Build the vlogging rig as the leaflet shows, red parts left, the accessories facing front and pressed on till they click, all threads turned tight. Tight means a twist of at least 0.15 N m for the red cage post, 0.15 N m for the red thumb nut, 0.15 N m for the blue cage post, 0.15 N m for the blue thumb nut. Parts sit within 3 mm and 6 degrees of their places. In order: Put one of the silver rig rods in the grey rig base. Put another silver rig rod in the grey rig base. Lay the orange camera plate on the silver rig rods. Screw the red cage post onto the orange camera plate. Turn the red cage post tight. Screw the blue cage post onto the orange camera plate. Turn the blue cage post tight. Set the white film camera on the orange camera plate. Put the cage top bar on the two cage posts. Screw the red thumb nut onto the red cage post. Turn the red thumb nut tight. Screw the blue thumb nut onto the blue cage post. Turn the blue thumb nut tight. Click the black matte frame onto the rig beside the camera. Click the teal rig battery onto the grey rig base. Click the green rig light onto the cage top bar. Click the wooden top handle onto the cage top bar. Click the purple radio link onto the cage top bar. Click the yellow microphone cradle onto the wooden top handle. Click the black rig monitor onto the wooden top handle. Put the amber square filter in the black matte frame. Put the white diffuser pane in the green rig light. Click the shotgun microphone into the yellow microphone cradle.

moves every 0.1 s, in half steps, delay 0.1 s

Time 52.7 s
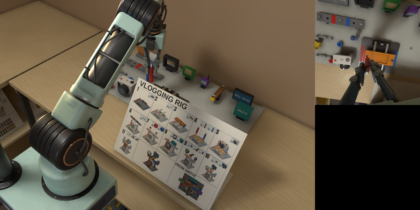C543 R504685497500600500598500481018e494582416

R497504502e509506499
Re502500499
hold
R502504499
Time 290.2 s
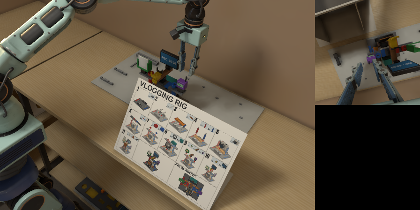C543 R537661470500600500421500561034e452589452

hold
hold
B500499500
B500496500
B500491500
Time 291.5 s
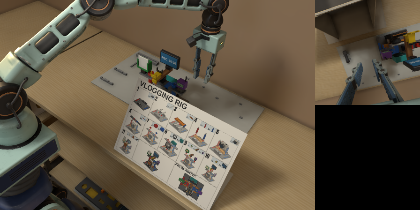C543 R552661459500600500421500561034e466588440

B500463501
B500464500
B500465500
B500466500
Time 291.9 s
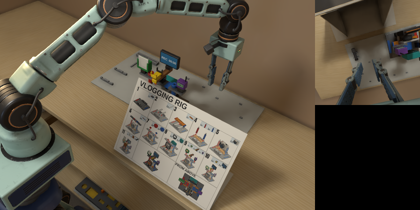C543 R564661449500600500421500561034e479588430

B500468500
B500471500
B500475500
B500479500
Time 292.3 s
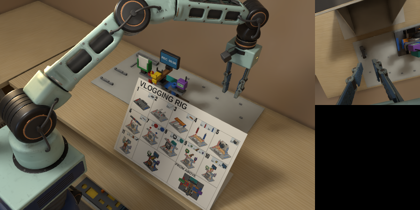C543 R576661440500600500421500561034e490588422

B500484500
B500488500
B500493500
hold
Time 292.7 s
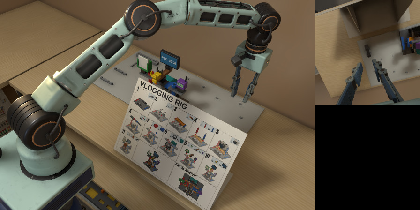C543 R582661436500600500421500561034e496588417

hold
R499530505
R500564507
R500590507
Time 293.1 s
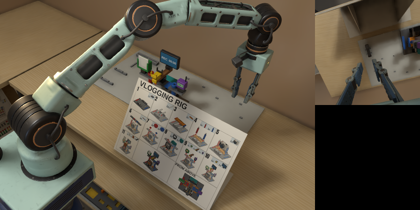C543 R582663436500600500421500561034e496589417

R499596505
R498600501
R501598502e510540517
R501596502e512544516
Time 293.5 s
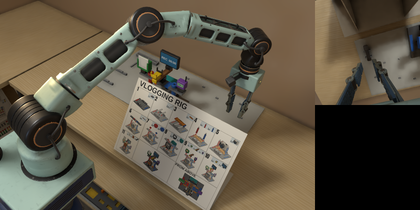C543 R582684437500600500421500561034e498595420

R498594501e513544513
R500582500
R500564500
R500536500
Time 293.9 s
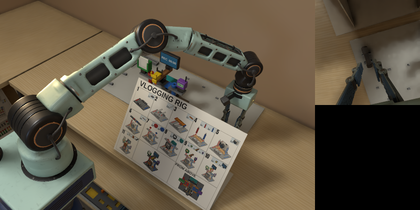C543 R582704437500600500421500561034e500605423

hold
hold
hold
R498504501500498500500
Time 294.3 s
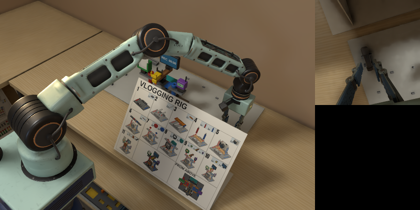C543 R582708437500600500421500561034e501607423

R496512500500496500500
R496526500
R500536500
R500538500
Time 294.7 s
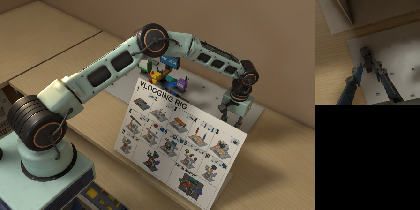C543 R581711437500600500420500560034e501608423

R500530500
R500516500500500500500
R500506500
R500502500
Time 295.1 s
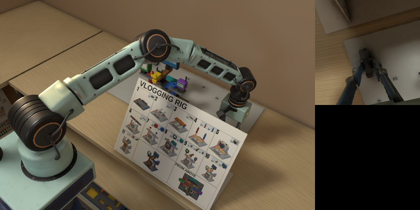C543 R581718437500600500420500560034e503612423

R500500500500500500466
R500500500
hold
hold
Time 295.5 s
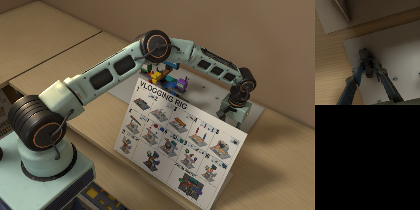C543 R581718437500600500420500560034e503612423

hold
hold
hold
hold
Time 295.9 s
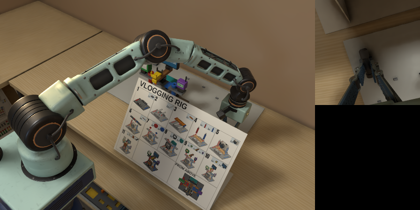C543 R581718437500600500420500560018e503612423

R500494500
R500470500
R500444500
R498424501
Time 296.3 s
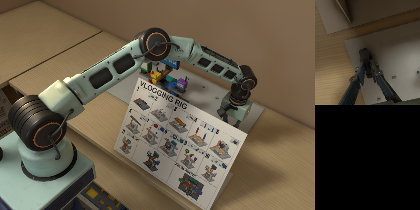C543 R581714437500600500420500560018e502610423

R497416502e482458501
R495408503e479456501
R491410505e480458498
R488410507
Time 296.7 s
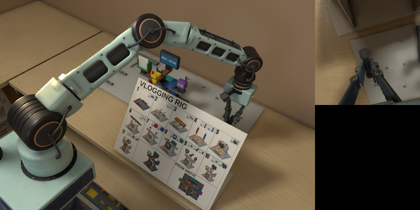C543 R580695438500600500420500560018e498600423

R481410511
R471410515
R461414521
R448424530
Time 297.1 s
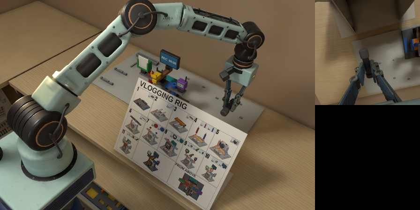C543 R575675441500600500420500560018e492590422

R436440540
R422458548e432458519
R414476551e427464522
R410484556e429466517
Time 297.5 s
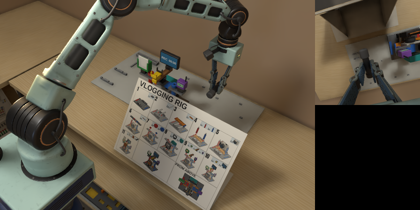C543 R560664450501600500420500560018e479579425

R410486556e431470513
R409488554e433474509
R409488554e436476505
R414488551501502502500e441480502
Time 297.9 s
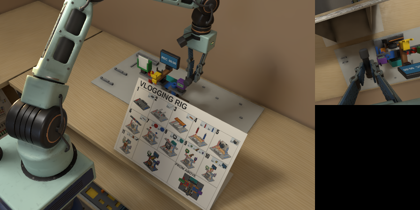C543 R540661462500600500420501560018e463571428

R420488549
R425490546
R431494541
R436496540
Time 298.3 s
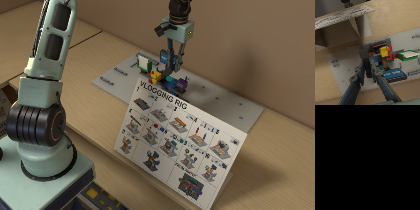C543 R523659472500600500420500560018e451567428

R438502537
R448516530
R464524521
R484518512
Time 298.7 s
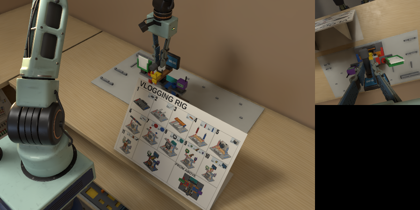C543 R510660479500600500420500560018e444566428

R495506503
hold
hold
R500512500e493506509
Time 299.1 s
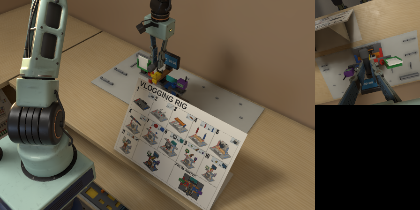C543 R509662480500600500420500560018e443566428

R499524498
R500526500501498497500
R500520500
R499514498500500500500
